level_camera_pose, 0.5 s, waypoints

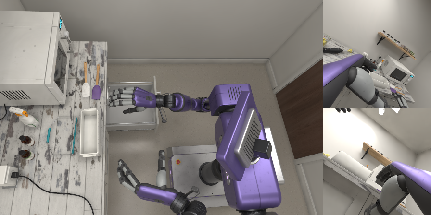R -127 1370 561, -87 48 -9, -48 -88 -2, 139, tips 26 -1 218, 37 164 220, 7 165 220, -22 166 213, -49 168 187. L 24 1088 180, -28 32 90, 96 5 28, 168, tips 26 18 216, 37 -182 218, 7 -183 219, -22 -184 213, -49 -181 180. Camera 2274, 10 92 38, 99 -11 0
R468842390413548491452412498139t500500500i500500500m500500500r500500500l500500500 L506772295472532590596505528168t500500500i500500500m500500500r500500500l500500500

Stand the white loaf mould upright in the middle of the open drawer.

R449807361426566490434425494139t500501500r499500500
